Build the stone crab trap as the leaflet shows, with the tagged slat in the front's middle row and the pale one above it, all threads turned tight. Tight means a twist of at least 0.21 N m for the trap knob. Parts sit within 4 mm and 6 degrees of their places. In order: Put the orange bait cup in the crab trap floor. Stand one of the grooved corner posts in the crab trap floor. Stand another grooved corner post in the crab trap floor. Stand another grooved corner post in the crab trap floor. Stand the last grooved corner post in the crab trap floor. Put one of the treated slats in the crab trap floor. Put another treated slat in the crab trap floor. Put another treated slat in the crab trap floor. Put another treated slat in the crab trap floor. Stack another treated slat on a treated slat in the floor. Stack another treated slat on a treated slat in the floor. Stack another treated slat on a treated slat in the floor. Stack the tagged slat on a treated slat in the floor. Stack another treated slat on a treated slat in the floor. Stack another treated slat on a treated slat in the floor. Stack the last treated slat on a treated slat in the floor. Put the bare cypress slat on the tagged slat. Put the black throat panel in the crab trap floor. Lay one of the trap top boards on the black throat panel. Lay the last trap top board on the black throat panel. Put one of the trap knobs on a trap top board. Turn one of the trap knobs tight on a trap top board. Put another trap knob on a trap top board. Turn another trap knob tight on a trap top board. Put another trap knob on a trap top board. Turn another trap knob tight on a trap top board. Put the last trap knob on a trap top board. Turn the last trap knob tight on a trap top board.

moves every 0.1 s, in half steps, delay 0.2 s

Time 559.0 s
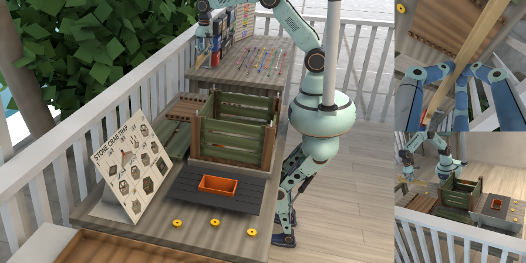C528 R513644755499600500404499527005t500483646i508505644m497505645e593566724

hold
B497502500
B489508500
B479517500
B470524500
B465528501
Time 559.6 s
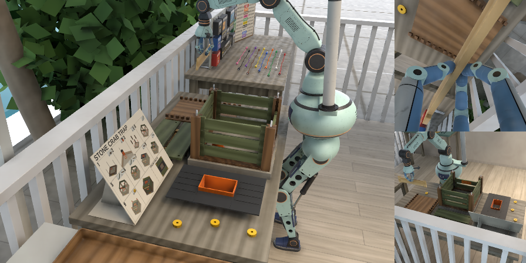C528 R514645754500600499404500527005t500483646i508505644m497505645e594566722

B465528501
B469525500
B476519500
B487511500
hold
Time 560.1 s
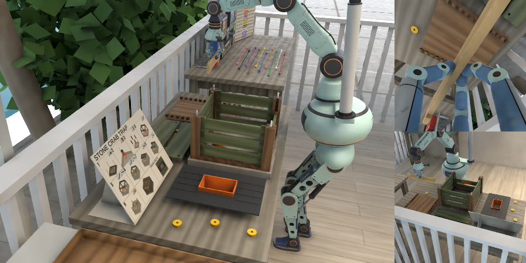C528 R528644734499600500404499527005t500483646i508505644m497505645e607566703

hold
hold
hold
hold
hold
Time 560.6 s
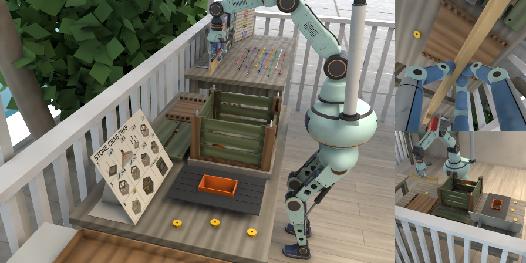C528 R530645731499600499404500527005t500483646i508505644m497505645e609566700

hold
R506484479
R514468452
R525470418501500498500
R535484391
